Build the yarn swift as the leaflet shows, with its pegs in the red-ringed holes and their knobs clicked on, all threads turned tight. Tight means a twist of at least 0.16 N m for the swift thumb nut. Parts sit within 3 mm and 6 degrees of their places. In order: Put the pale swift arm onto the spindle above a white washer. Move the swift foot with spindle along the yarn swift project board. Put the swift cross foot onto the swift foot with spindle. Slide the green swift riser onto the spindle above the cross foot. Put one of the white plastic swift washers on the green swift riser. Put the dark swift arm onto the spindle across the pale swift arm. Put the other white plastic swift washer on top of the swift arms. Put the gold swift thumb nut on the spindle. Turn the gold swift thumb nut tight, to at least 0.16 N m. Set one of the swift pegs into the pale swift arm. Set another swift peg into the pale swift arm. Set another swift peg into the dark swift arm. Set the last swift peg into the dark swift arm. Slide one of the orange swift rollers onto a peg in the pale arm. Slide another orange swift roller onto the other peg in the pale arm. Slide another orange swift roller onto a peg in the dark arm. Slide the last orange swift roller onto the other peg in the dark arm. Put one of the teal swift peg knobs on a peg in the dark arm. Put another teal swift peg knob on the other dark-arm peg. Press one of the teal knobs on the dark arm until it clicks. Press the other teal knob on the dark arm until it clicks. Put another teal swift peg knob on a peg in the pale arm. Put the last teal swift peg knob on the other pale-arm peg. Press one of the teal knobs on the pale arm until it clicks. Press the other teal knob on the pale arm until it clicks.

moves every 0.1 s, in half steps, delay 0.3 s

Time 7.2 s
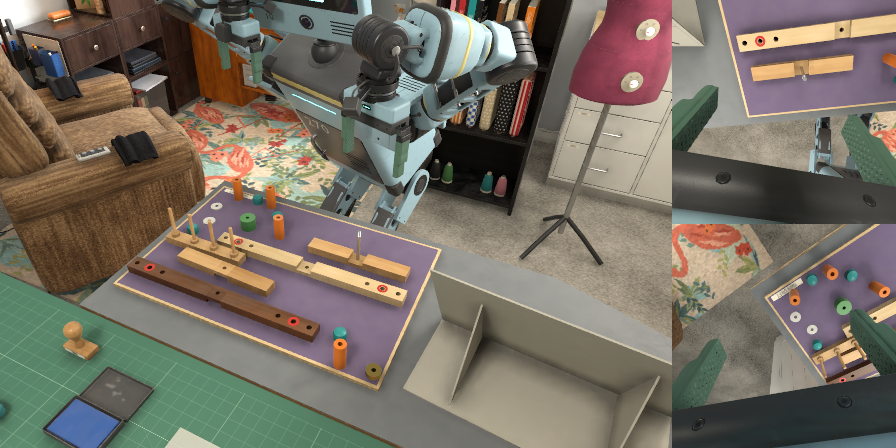C539 R447620538500600500571500430110e405593596 L519625448501600500429501571110e583588487

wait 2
L504500499500498500500
L510500500500496502500
L516502500500494502500
L522504499502494502500
L528504500503492504500
L533506501503488506500
L537508502503486506500e534516509
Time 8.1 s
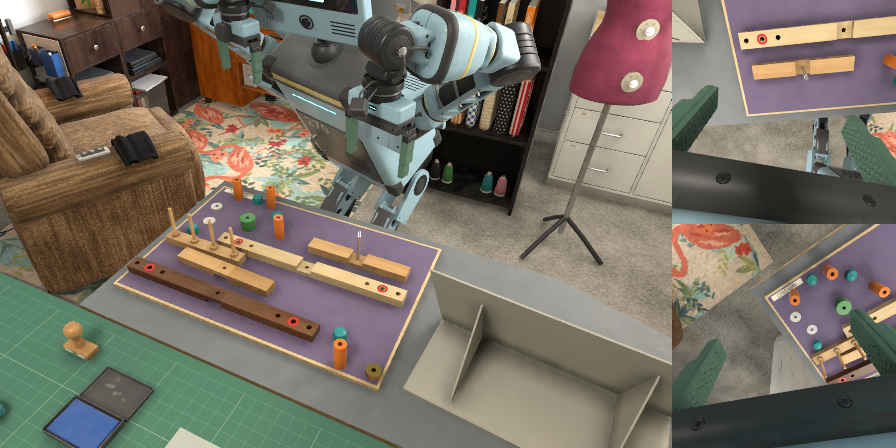C539 R447620538500600500571500430110e405593596 L523625448499600501427499568110e586589487

L539510502505486505500e536518511
L541514504507486507500e540526508
L541518506507486507500
L540522508507486509500
L538526508509486509500
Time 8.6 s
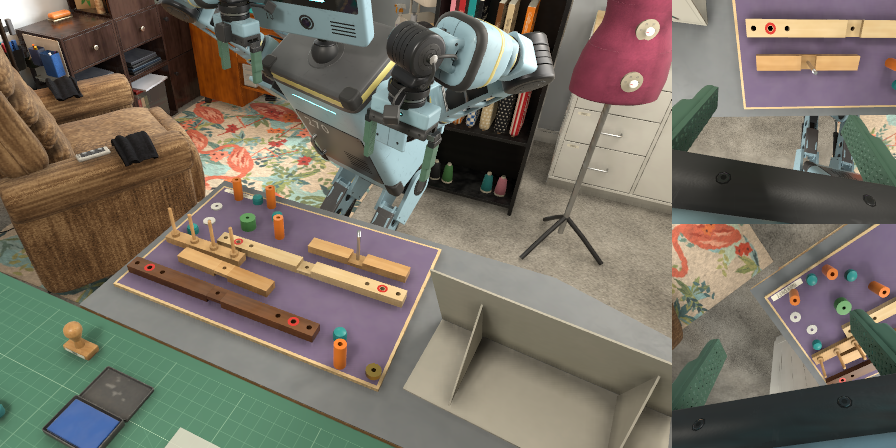C539 R447620538500600500571500430110e405593596 L534628449493600505418491557110e596595489

L532530511511486508500
L526534514511488508500
L521536517511490508500
L515540518513490508500e529560491
L505540519513492508500e524566486
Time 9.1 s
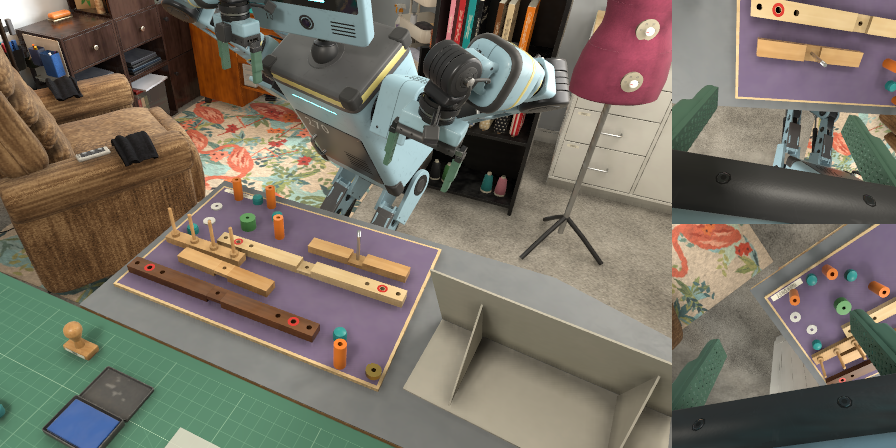C539 R447620538500600500571500430110e405593596 L542635451484598511414481547110e608608489

L495540523513496508500e515566481
L488538526513500506500e509562480
L480536527513502506500e500564474
L472534529511504504500e493562471
L466530531509506503500e485560466
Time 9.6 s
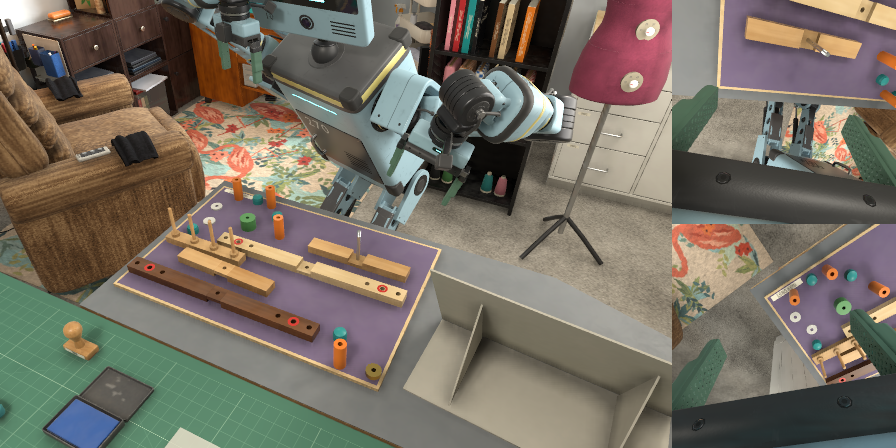C539 R447620538500600500571500430110e405593596 L542647458475594523413468538110e614625486

L463524534506508501500e478552465
L459520535504512501500e472546462
L457516535504512499500
L457512537502512498500
Re500500498 L459508537497514496500e458520464
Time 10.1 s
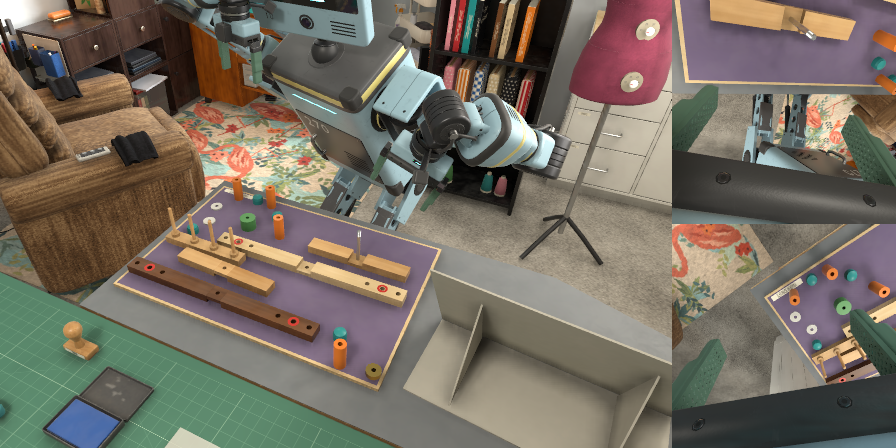C539 R447620538500600500571500430110e405593596 L534653466475592530417464542110e609640477

L459504539495514495500e456512464
L460500541491514495500e452504463
Re500502500 L463500538491514493500e450496467
L469498535489514494500e453490471
Re500500502 L475496532487512492500e454486475
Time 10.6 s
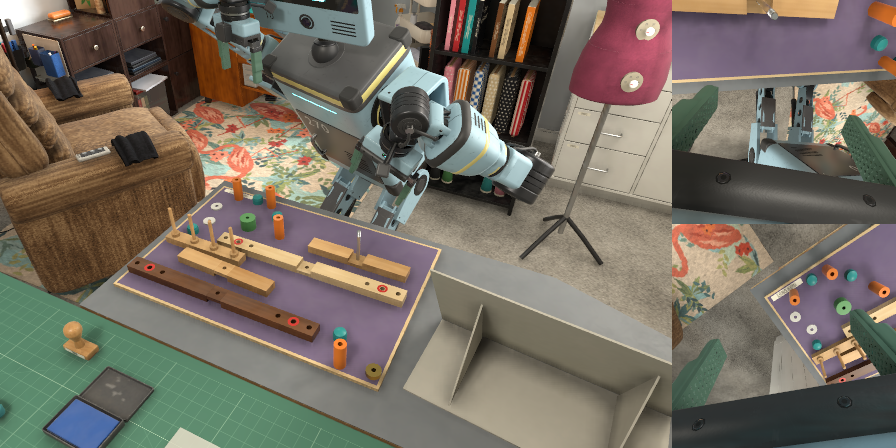C539 R447620538500600500571500430110e405593596 L522655477483594528422469554110e597645467

L476496530487510492500e456484476
Re500498500 L480496527487510492500e459478482
L484496525485508494500e464476487
L487496522485506494500e466476489
L489496520485506494500e470476490
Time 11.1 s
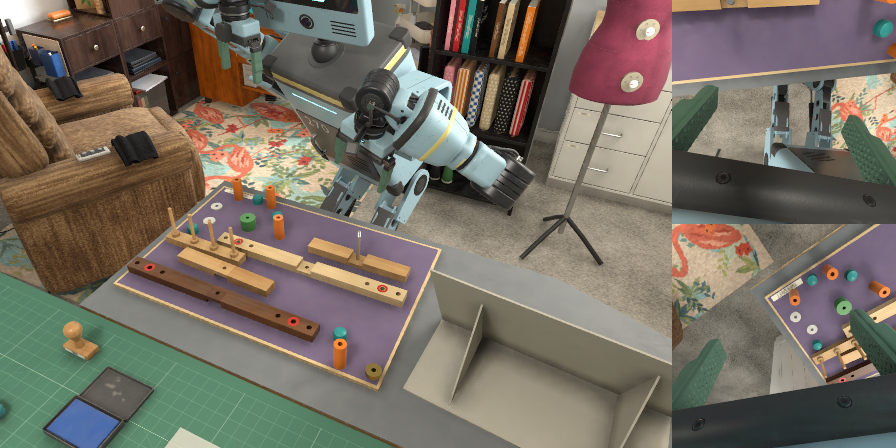C539 R447620538500600500571500430110e405592596 L516654484492598519426481564110e584641460

L491496518487506494500e475472494
L494498515489504496500e475480496
L496496511489504496500e481484495
L495498507491504497500e482482499
L497498507493502497500
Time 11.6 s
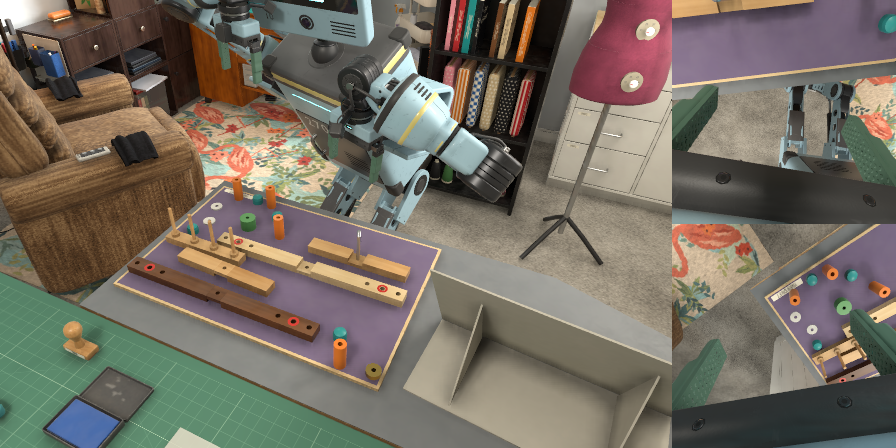C539 R447620538500600500571500430110e405593596 L513653489498600505428495570110e576634458

L499500504496500499500
hold
L500498500498500500500
hold
hold
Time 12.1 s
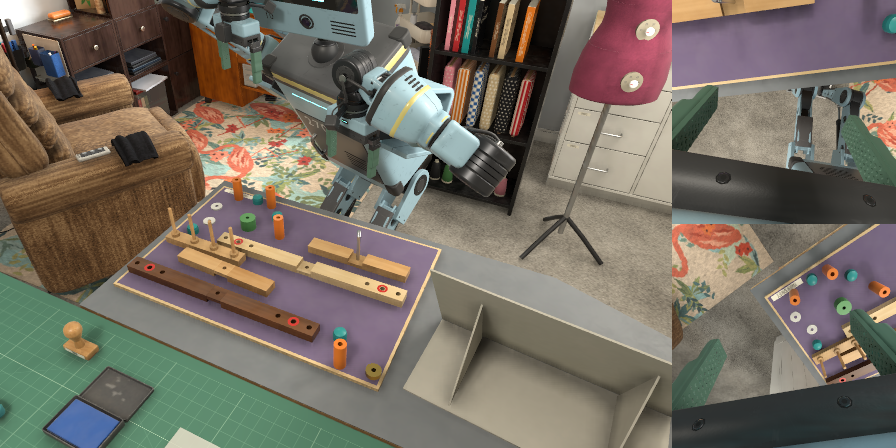C539 R447620538500600500571500430110e405593596 L512653490500600500429500571110e573632457

hold
B500502503
B502507513
B504515527
B505522541
B505528551
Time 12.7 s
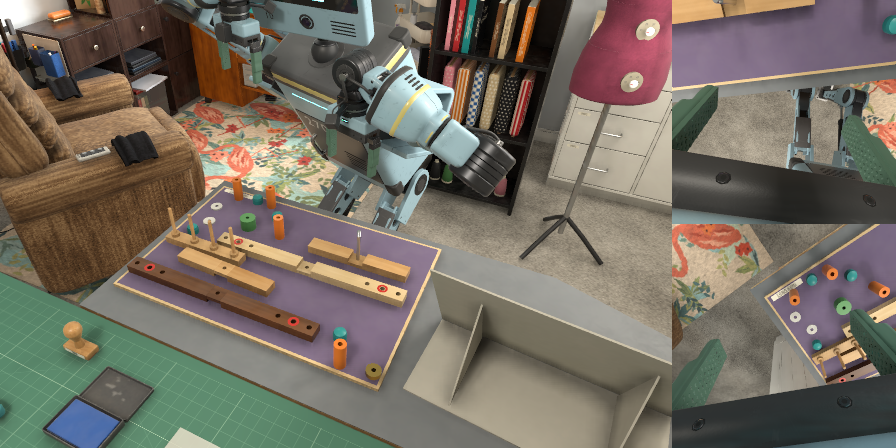C539 R448620538500600500572500430110e406593594 L513653490500600500429500570110e576631457

B506532557
B507533559
B506532558
B506529553
B505524544
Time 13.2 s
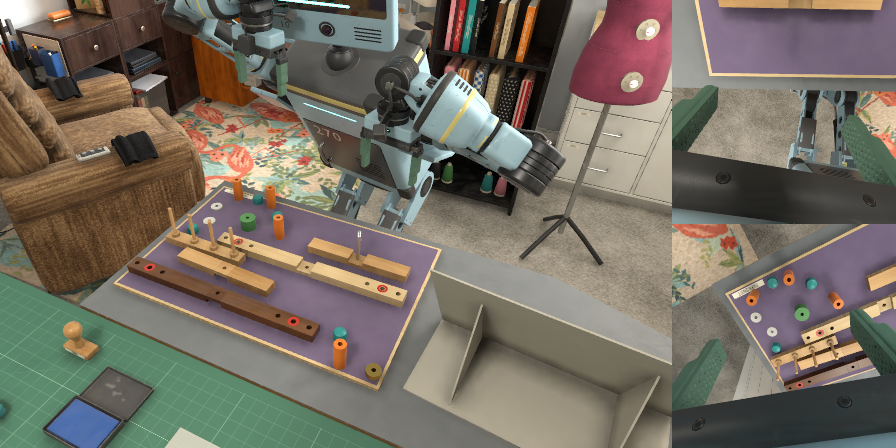C539 R467620515500600500583500444110e417593560 L539653479500600500418500557110e609631458

B504517532
B502510518
hold
hold
hold
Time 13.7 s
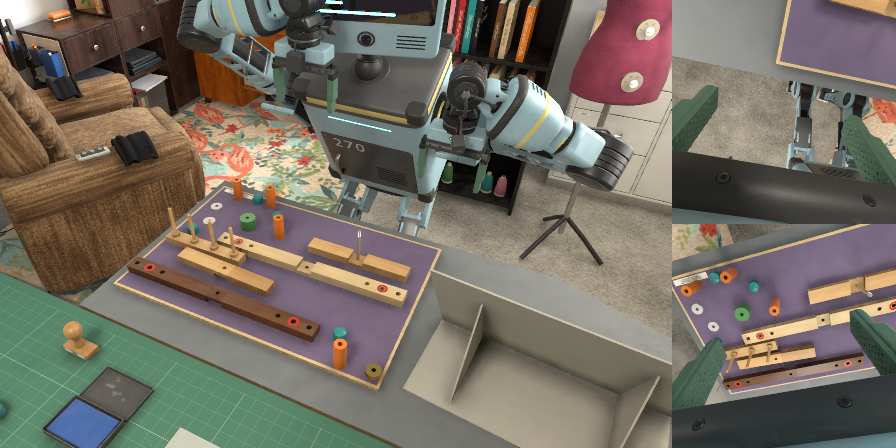C539 R489620496500600500591500458110e429593536 L566653473500600500410500543110e635632463

hold
hold
hold
hold
hold
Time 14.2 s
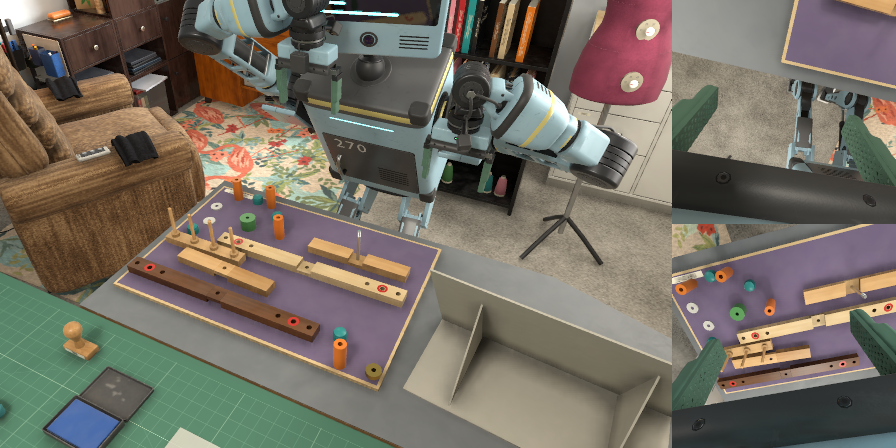C539 R489620496500600500591500458110e429593536 L566653473500600500409500542110e635631463

L483508480500500500460e491494495
L461518459500500500460e480490487
L440528436500500500460e464486479
L425536419500500500460e443494468
L418542412500500500468e433508462
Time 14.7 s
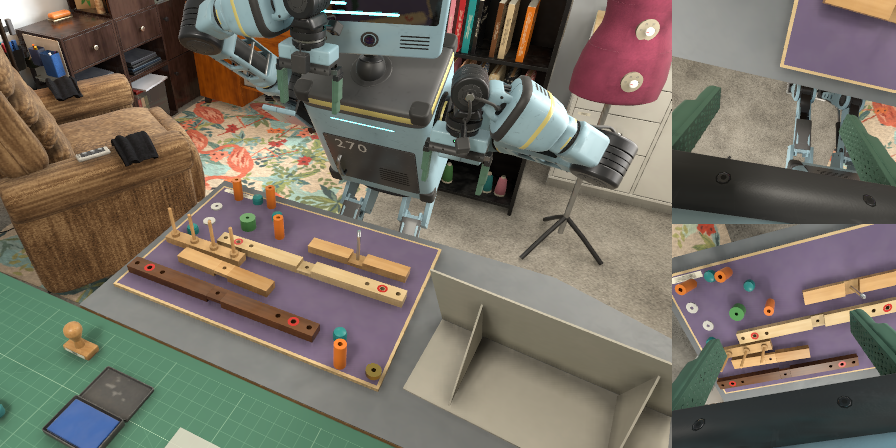C539 R489620496500600500591500458110e429592536 L562655469500600500409500542092e633630461

L416544412498500500500e423512461
L416544412e420510466
L416544412
L415546410
L415546410
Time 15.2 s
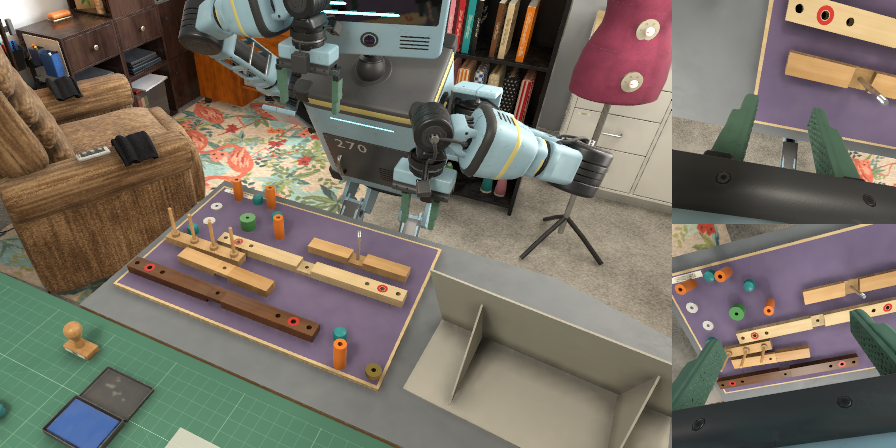C539 R489620496500600500591500458110e429592536 L539666444500600500409500542045e615631452

L415550410
L416552412e403516489
L418556416e400516495
L425556421e399520501
L442556440
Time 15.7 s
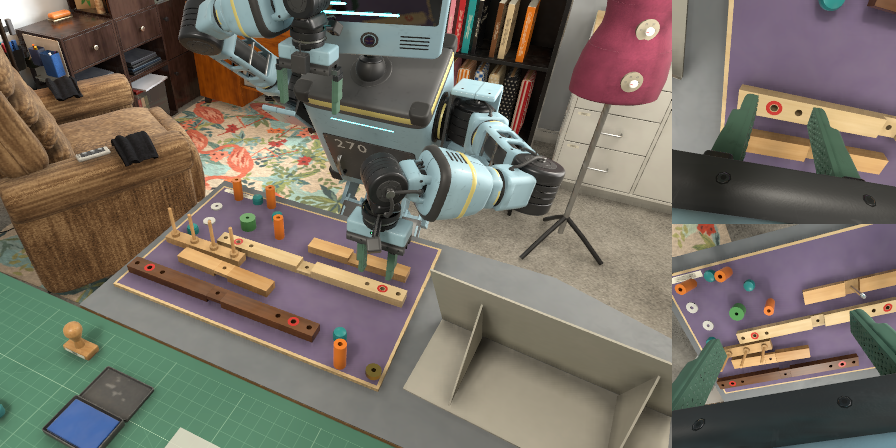C539 R489620496500600500591500458110e429593536 L519678423500600501409500542045e590636447

L462546461
L483528480
L495510493
hold
hold
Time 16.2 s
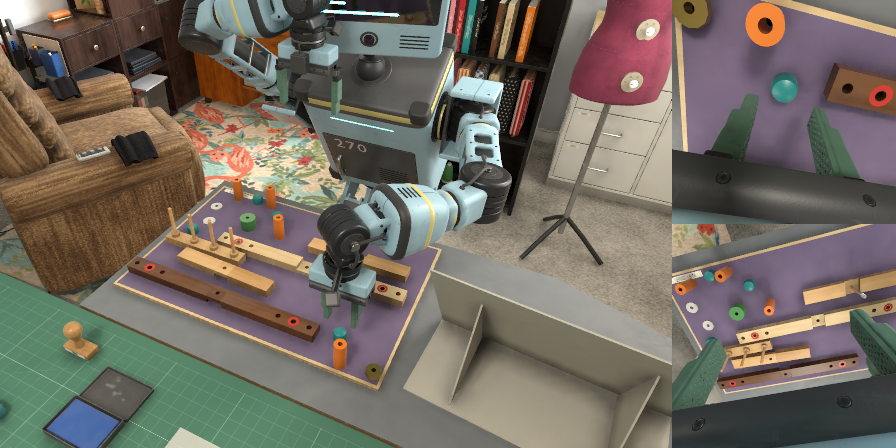C539 R489620496500600500591500458110e429592536 L505690409500600501409500542045e572641448

L500524498
L501546496
L501552496500500498500
L502540498
L500524500
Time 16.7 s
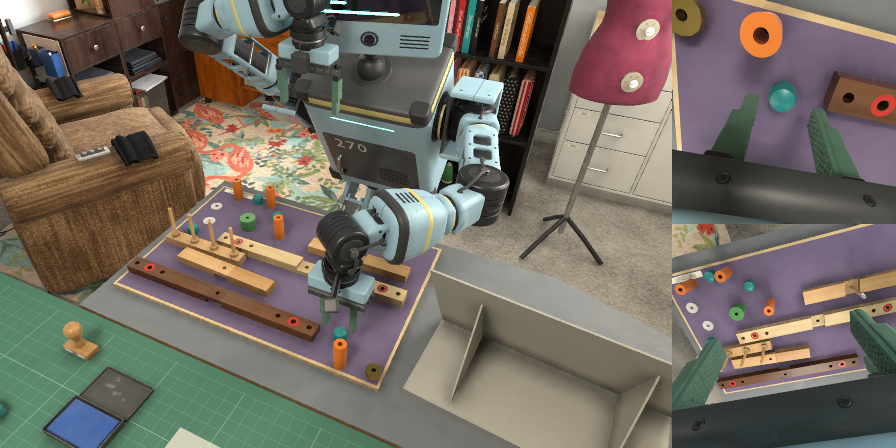C539 R489620496500600500591500458110e429592536 L505695409500600500409500542045e572644448

hold
hold
hold
L500500500500500500460
L500500500500500500460
L500500500500500500462
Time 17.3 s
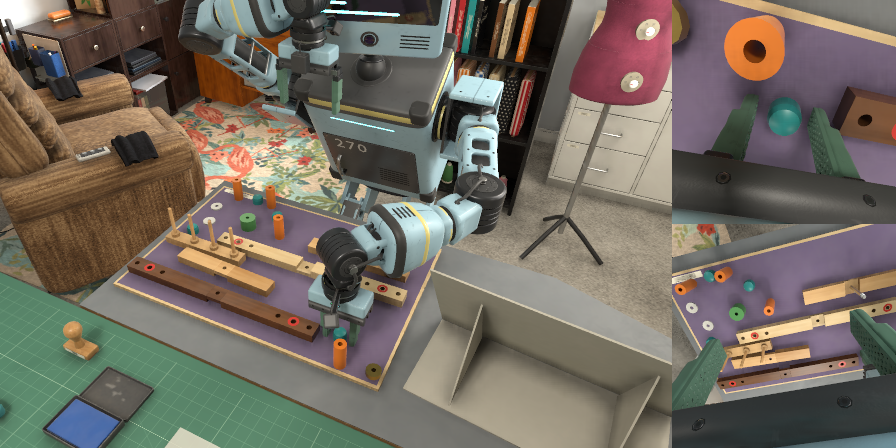C539 R489620496500600500591500458110e429592536 L506700408500600500409500542045e572647448

hold
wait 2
L500492500
L502478502
L509474505
L522486511500498502500
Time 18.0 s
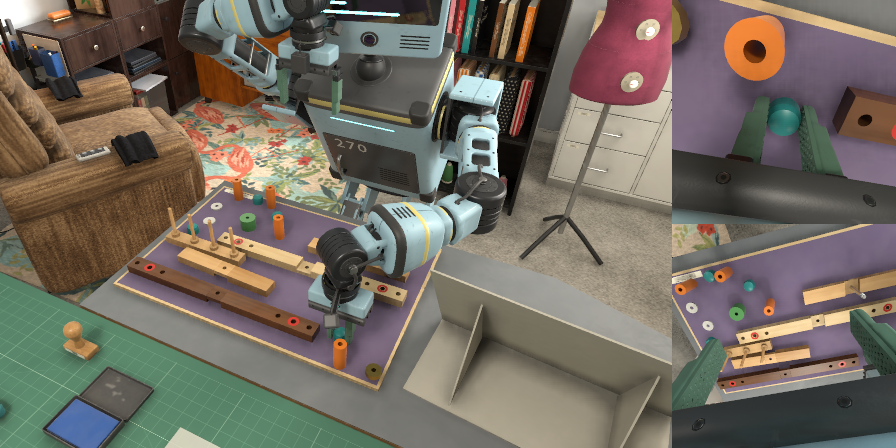C539 R489620496500600500591500458110e429592536 L506700408501600500409500542027e572647448

L522496513e534494495
L513500506
hold
hold
hold
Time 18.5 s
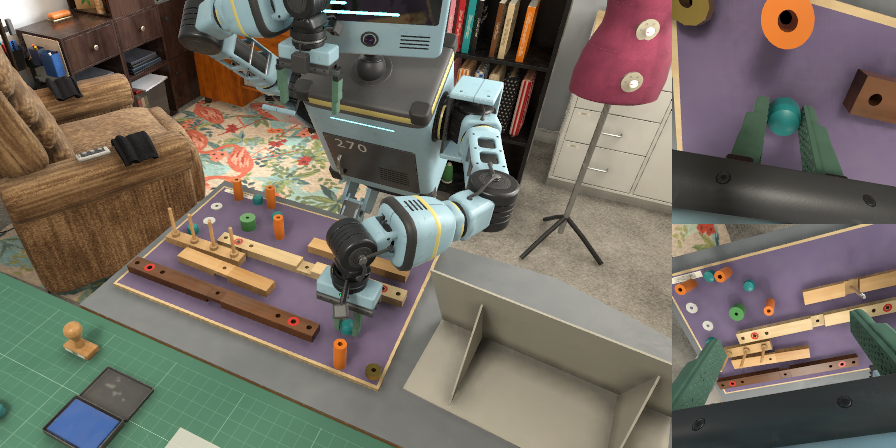C539 R489620496500600500591500458110e429592536 L510696410500600500409500542027e577645447

hold
L500510500
L500518500
L500520500
L500516500
hold
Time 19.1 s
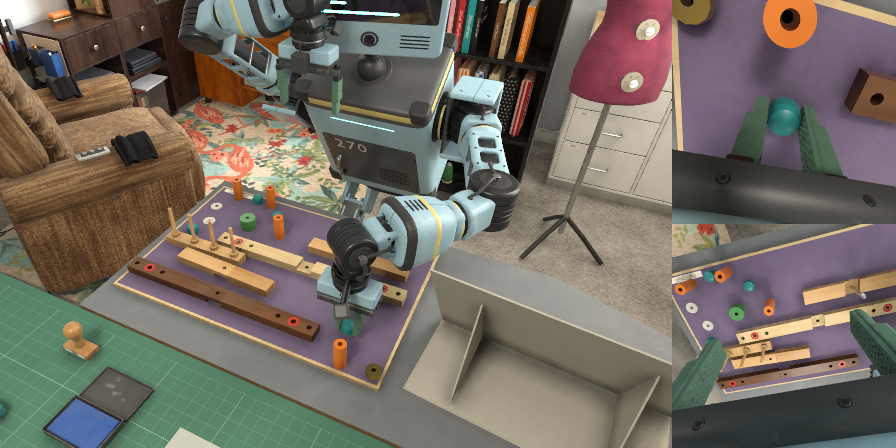C539 R489620496500600500591500458110e429592536 L509698410500600500409500542027e577646447

hold
hold
L500500500500500500524
hold
hold
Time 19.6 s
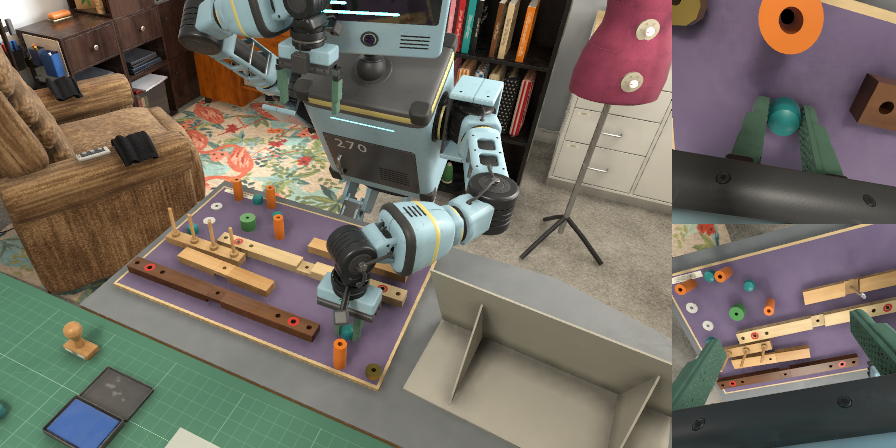C539 R489620496500600500591500458110e429592536 L509700410500600500409500542027e577647447

hold
L500486500
L500458500
L492438511500510500500
L479436534500530500500
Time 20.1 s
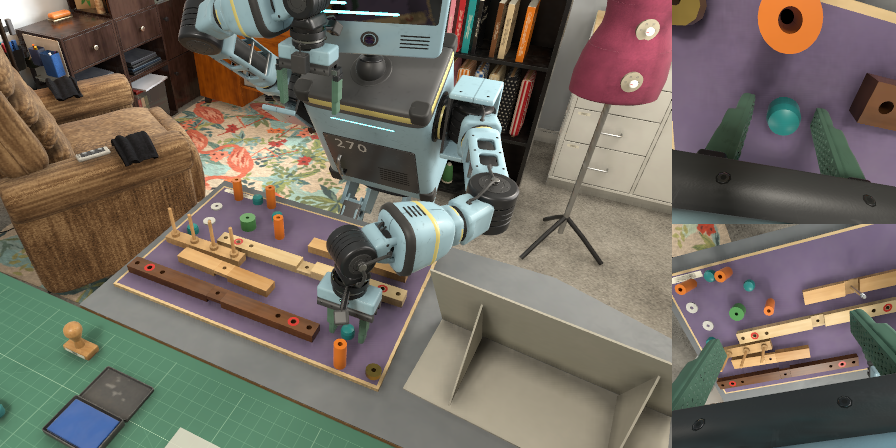C539 R489620496500600500591500458110e429592536 L509700410500600500409500542051e577646447

L462446558500554500500e482468503
L450462581500574498500e477472506
L440476594500586498500
L437486601502590500500
L439494601502590500500
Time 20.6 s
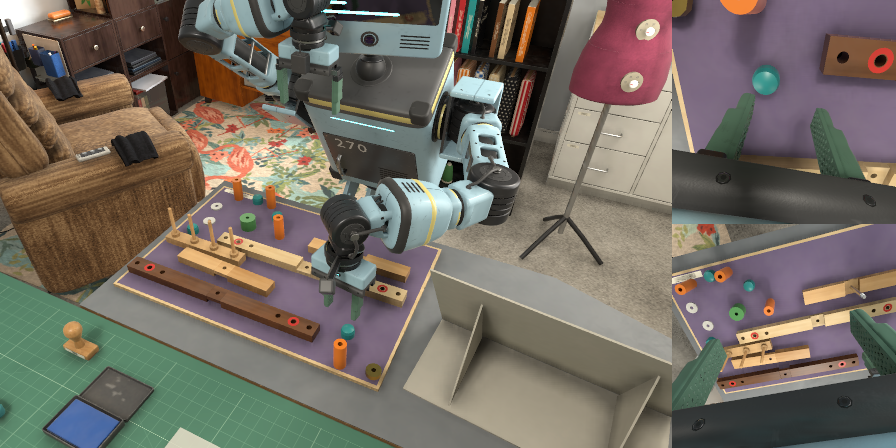C539 R489620496500600500591500458110e429592536 L504686419500600500424500565051e574639447

L438502599500590500500
L440508594500588500500e446502514
L445518587502582500500e450504516
L458524571502564500500e462508514
L471528547500542502500
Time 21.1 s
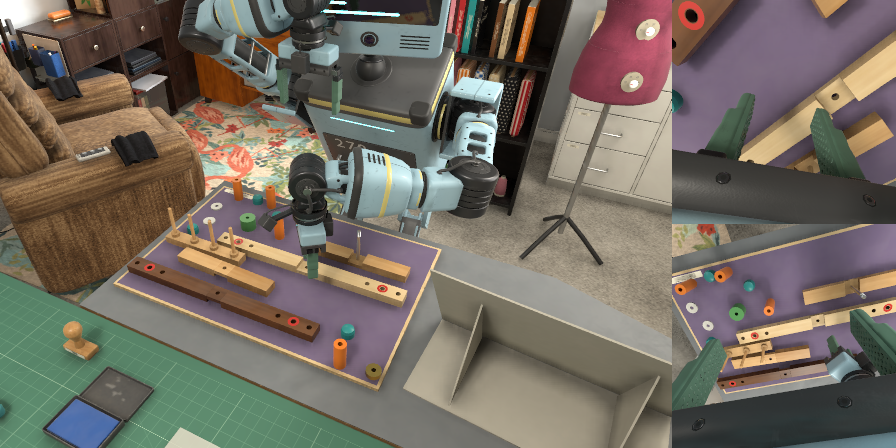C539 R489620496500600500591500458110e429593536 L487683446500600500499500600051e562639450

L484528527500524502500
L495516509
hold
hold
L500522500
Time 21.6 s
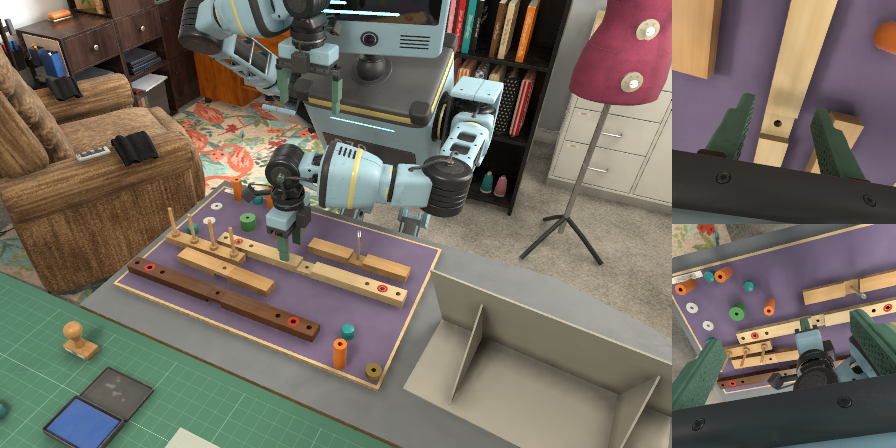C539 R489620496500600500591500458110e429593536 L479690460500600500542500591051e555642453

L502544500
L502550500
L502538500
L500522500
hold
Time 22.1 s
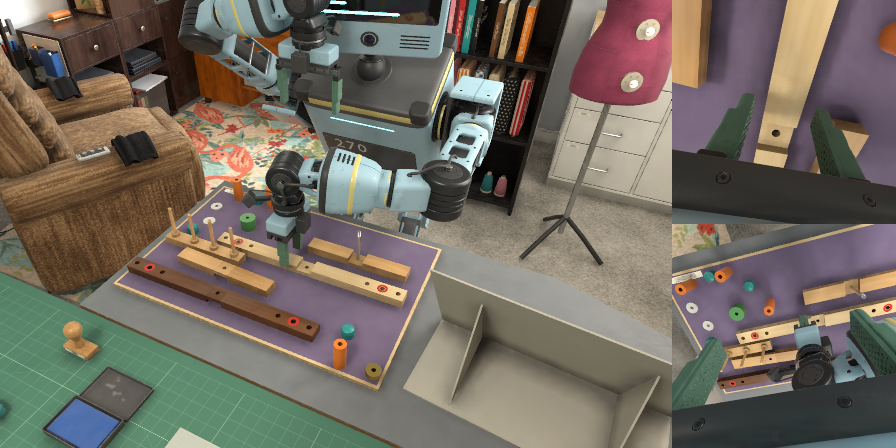C539 R489620496500600500591500458110e429593536 L479696460500600500541500591051e555646452

L500500500
hold
R500500500500500500460 L500500500500500498460
R500500500500500500460 L500500500500500498460
R500500500500500500460 L500500500500500500460
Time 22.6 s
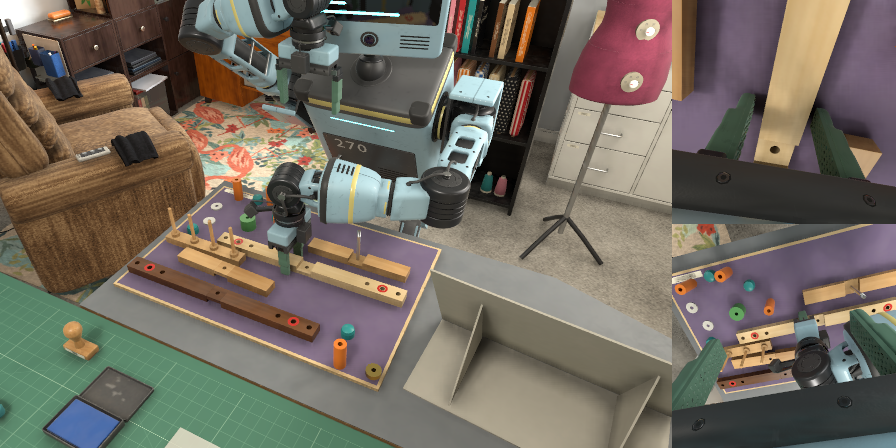C539 R489620496500600500591500458110e429592536 L479700460500600500541500591051e556647452

R500500500500500500460 L500500500500500500490
R500500500500500500460 L500500500500500500490
R500500500500500500468 L500500500500500500490
hold
hold
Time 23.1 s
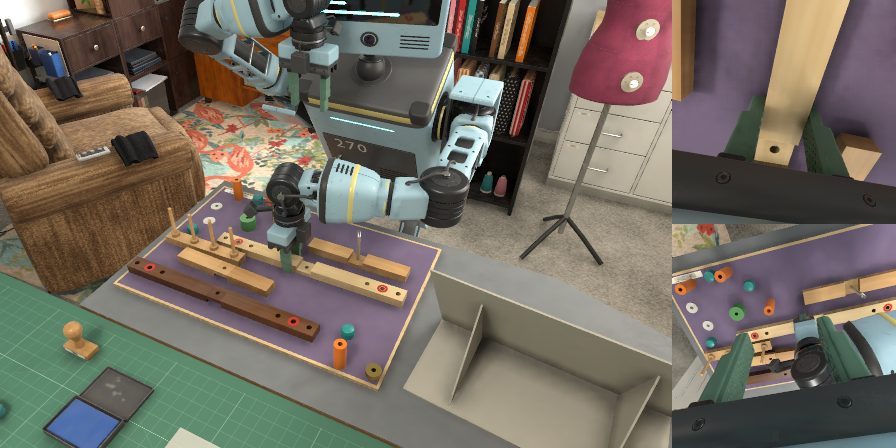C539 R489620496500600500591500458035e429592536 L479700460501600500541500591034e555647452

L500496500
L500474500
L502446500
L518416501e517454495
L543400503e537442490
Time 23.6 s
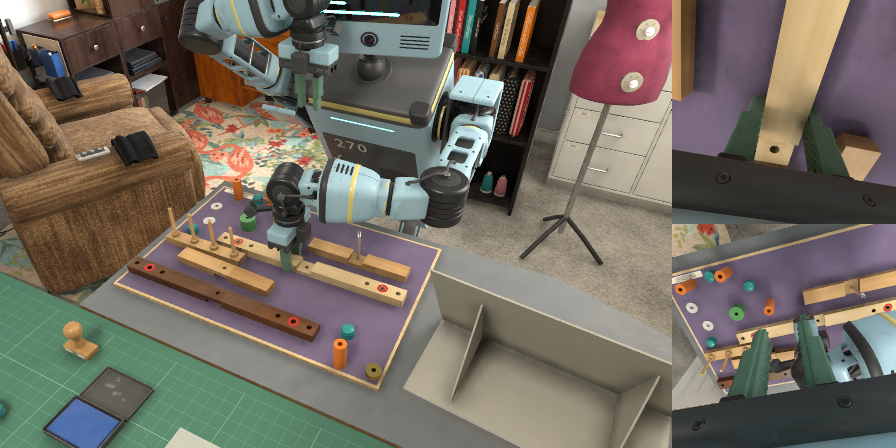C539 R489620496500600500591500458025e429593536 L479698460501600500541500591034e555646452

L574408505
L596428507
L611448509
R502502498500502500500 L617456508e607478487
R507510493500512500500 L623468507e617462498
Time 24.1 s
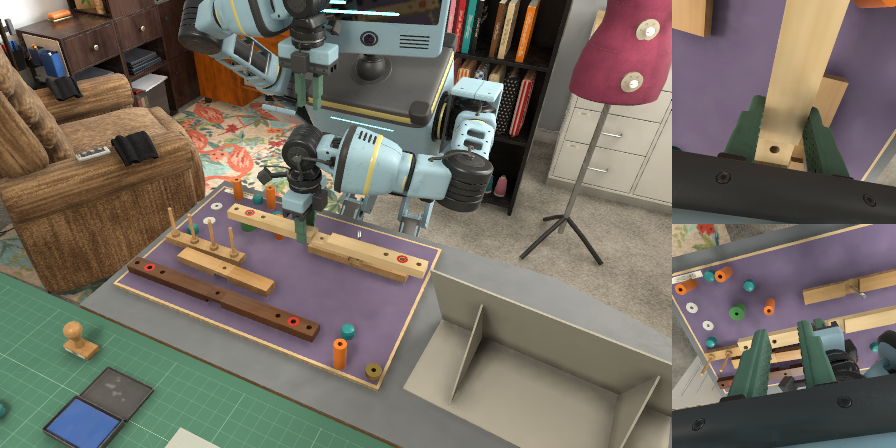C539 R489620496500600500591500458025e429592536 L493676461500600499541500591034e568635449

R514522484500524500500 L623474509e620470506
R526542470500540500500 L627480511e621492512
R536556458500558500500 L627482509e624502519
R543572449500572500500e534516458 L625490509e621510526
R548580442498580500500e539524449 L625494509e623516540
